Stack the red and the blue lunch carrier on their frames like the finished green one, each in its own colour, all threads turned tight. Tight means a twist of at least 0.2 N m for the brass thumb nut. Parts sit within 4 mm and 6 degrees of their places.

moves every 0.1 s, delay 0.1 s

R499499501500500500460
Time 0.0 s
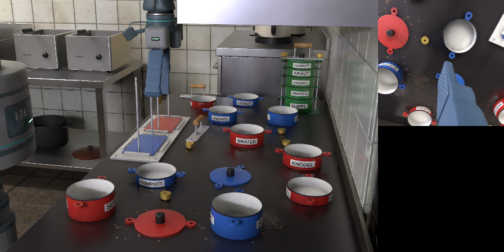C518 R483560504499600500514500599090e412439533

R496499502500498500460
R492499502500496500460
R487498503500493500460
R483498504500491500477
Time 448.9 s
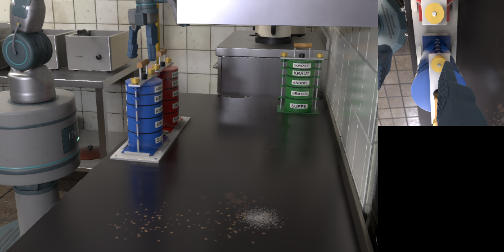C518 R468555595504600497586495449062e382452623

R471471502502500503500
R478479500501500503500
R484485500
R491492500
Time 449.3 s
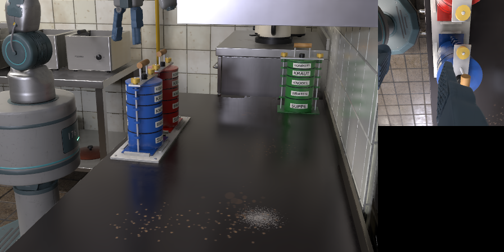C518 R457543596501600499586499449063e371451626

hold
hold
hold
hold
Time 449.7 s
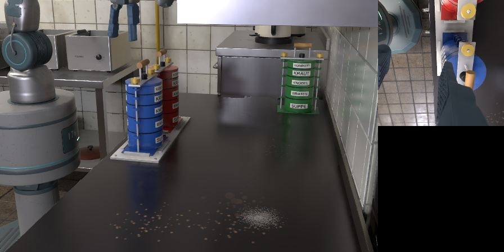C518 R455541596500600499586500449063e369451627

hold
hold
hold
hold
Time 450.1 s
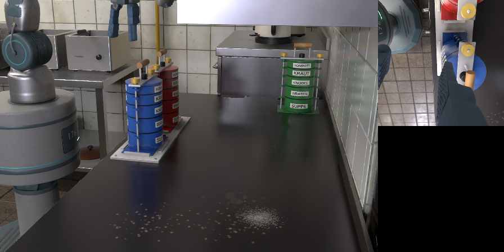C518 R455541596500600499586500449063e369451627

hold
hold
hold
hold
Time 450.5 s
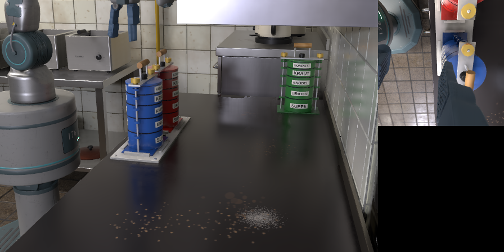C518 R455541596500600499586500449063e369451627

done
